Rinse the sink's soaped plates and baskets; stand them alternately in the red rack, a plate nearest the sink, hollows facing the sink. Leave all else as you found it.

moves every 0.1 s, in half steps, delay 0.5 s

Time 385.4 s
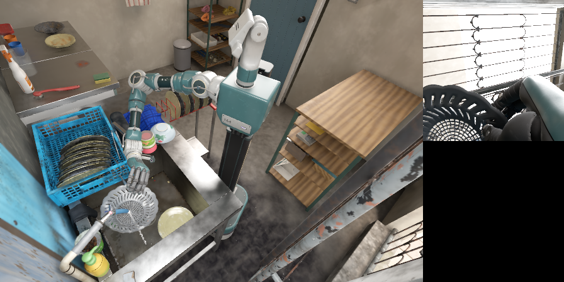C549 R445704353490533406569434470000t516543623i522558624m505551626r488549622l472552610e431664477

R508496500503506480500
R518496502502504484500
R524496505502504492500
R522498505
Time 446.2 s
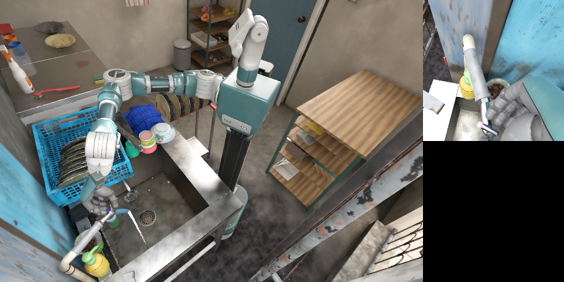C549 R434677323541589484414533461023t515528625i521566626m504566625r488567622l473568609e425632424

Rt500505500i500494500m500495500r500495500l500495500
Rt500501499i500497499m500499499r500494500l500495500
Rt501507497i500495498m500499499r500494500l500494500
Rt501514495i499492497m500497498
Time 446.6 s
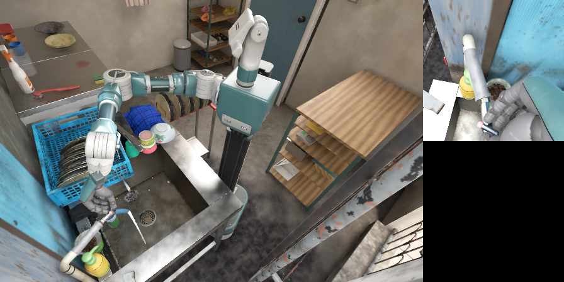C549 R434677323541589483414533461010t515534625i521559626m504560625r487561622l472563609e425632424

Rt502518493i499490496m500496498
hold
Ri500489495m500495498r500499500l500499500
R504500502500502500500t500511496i500490496
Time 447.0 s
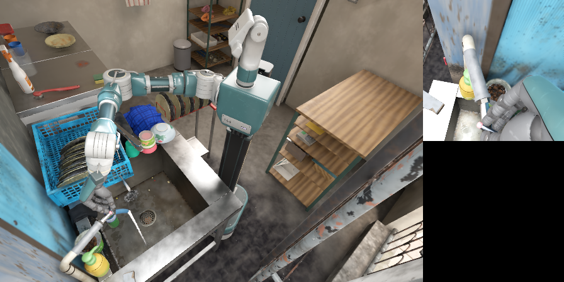C549 R434677323541589483414533461005t515536625i521556626m504557626r487554622l472556609e425632424

R506502502500504500500t500506498i500492497m500497499
R506502502500514500500t500508497
R506502504500528500500
R508502506500542500500
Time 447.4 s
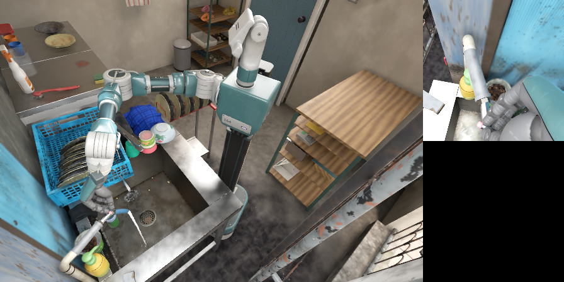C549 R434676323541590483414532461000t516544622i521555626m504557625r487551622l472553609e425632424

R508504506500552500500t500509497i499492497
R508504506502558500500m501495498e509486476
R508504506502562500500t501510496i499492497
R508504504502562500500
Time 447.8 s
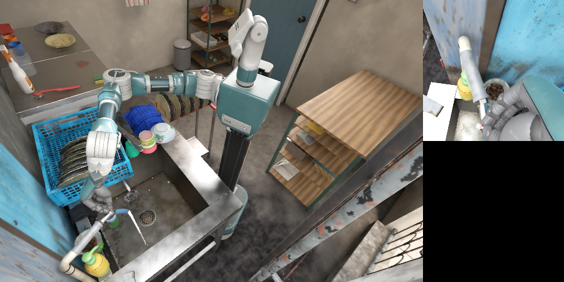C549 R434676323540589480411533467000t516544622i522554625m504556625r487550622l472552609e425631424

R508504504500560500500
R508504504500560500500
R508504502500562500500
R508502502502562500500
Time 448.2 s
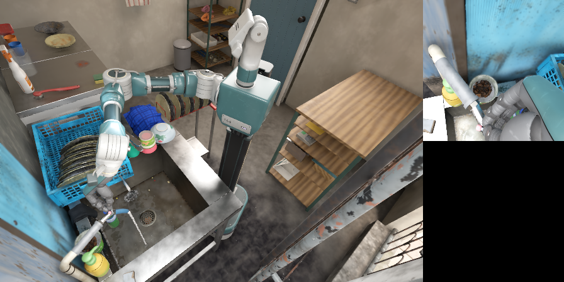C549 R434676324530589467406533501000t516544622i522553625m504557625r487550622l472552609e426630422

R508502502502562500500
R508504500500562500500t502511496e523492459
R508504500500560500500e527476459
R508504500500560500500e531462461
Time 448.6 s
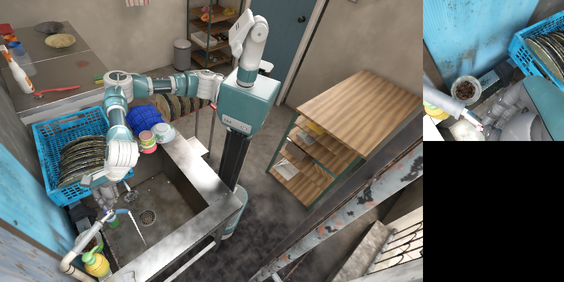C549 R434676324514589457415533541000t516544622i522553625m504557625r487550622l472552609e429628415

R506502500500558500500i499492497e533462461
R504502500500546500500
R504504500500528500500t502512495
R502504500500508500500r500499500
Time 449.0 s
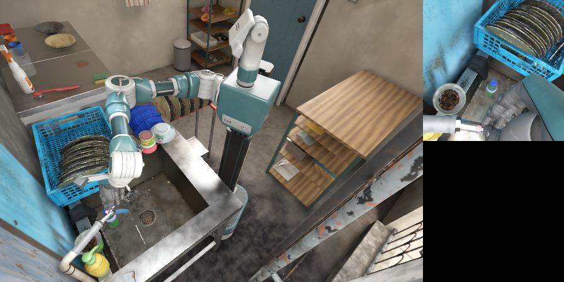C549 R435676324495589455440533573000t516544622i522553625m504557625r487550622l472552609e433627407

R502504500500494500500
hold
R502504500
hold
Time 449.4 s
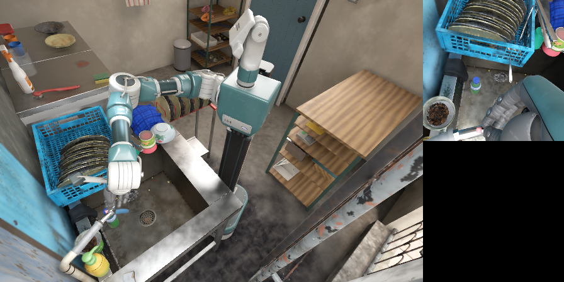C549 R435676324480589460469533589000t514543623i522552625m505558626r487550622l472552609e439620400

hold
Rt502508497i499496498m500496498
Rt500502500i500499500m500499500
Rt500499500i500501500m500501500r500501500l500501500
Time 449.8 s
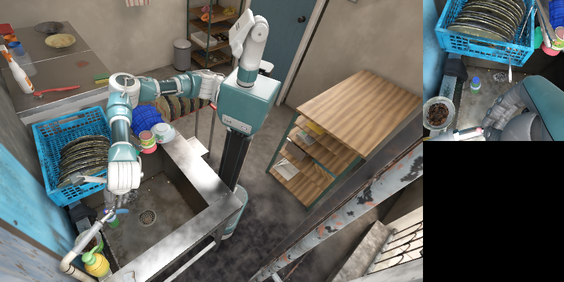C549 R435676324480589460467533589000t514543623i522551625m505558626r487549622l472552609e439620400

Rt500498500i500501500m500502500r500502500l500502500
Rt500497500i500502500m500502500r500503500l500503500
Rt500497500i500502500m500503500r500503500l500503500
Rt500490501i500508500m500506500r500509500l500507500
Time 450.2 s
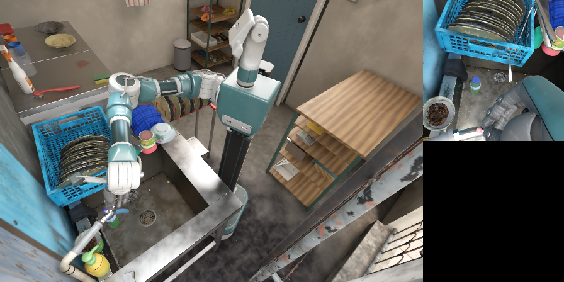C549 R435676324480589460467533589000t514543623i521552625m505558625r487549622l472552609e439620400

Rt500480502i500514500m500511500r500517500l500517500
Rt500471501i500518500m500515499r500520500l499517501
Rt501473500i500519501m500516500r500520500l500518500
Rt500487500i499513500m500510500r500514500l501512500
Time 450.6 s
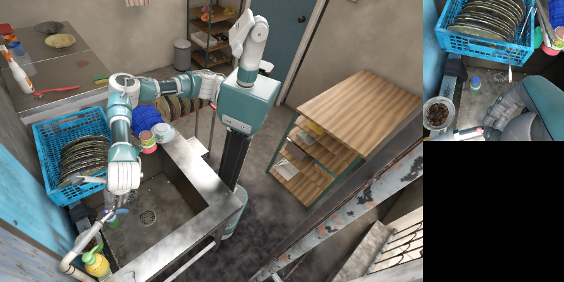C549 R435676324480589460467533589000t514542622i522554625m505561626r487552622l472554609e439620400

Rt500497500m500504500l501509499
Rt500503501
hold
Rl500501500
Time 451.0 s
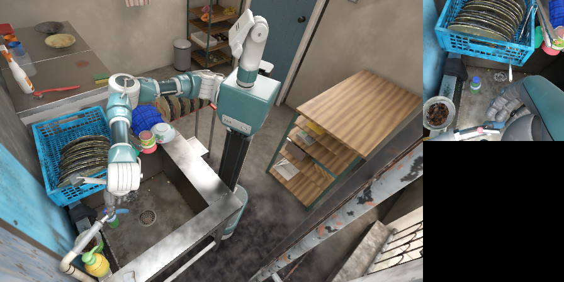C549 R435677324480589460468533589030t515525624i522567625m505571625r487567622l472569610e439620400

hold
R502496502
R502488502
R504476502e504484502
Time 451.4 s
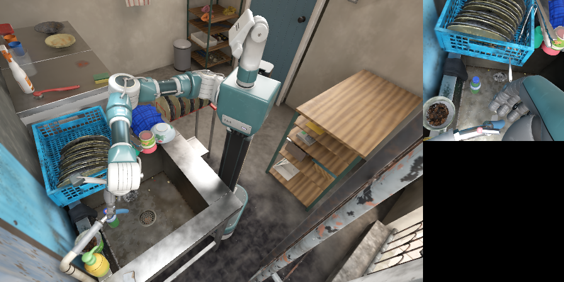C549 R435677324480589460468533589053t515512624i521580625m505581625r487581622l472582609e439620400

R504462502e510468500
R504450502500498500500e514456502
R506442504e514452508
R508440512500494500500e510452514
